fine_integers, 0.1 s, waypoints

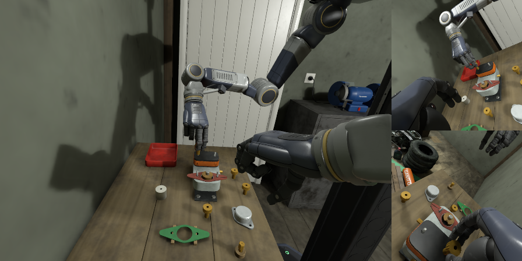R 485 -48 137, 0 -1 -100, -14 99 -1, 17, tips 15 31 124, 24 63 125, 6 64 124, -10 42 56, -22 41 51. L 398 246 222, 16 -27 -95, -47 82 -31, 55, tips 15 -12 124, 24 -82 125, 6 -82 126, -10 -40 66, -21 -39 60. Base. Camera 534 518 430, -6 -92 -39, -100 4 6
48470,-4773,13722,-2133,31322,-114,1739,1474,3099,12421,2387,6313,12520,635,6362,12449,-987,4194,5625,-2167,4142,5125,39795,24554,22155,-7802,29203,-4685,5485,1466,-1182,12423,2401,-8151,12520,642,-8183,12556,-962,-4007,6587,-2098,-3880,5972,0,0,0

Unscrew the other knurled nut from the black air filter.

48435,-4691,13758,-9516,29914,-108,391,1570,4835,11844,2197,5423,12260,628,5726,12205,-995,4344,5553,-2128,4143,5115,39758,24633,22181,-7801,29208,-4700,5524,1481,-1089,12429,2400,-8170,12521,640,-8195,12555,-967,-4087,6585,-2072,-3885,5979,8,26,-6
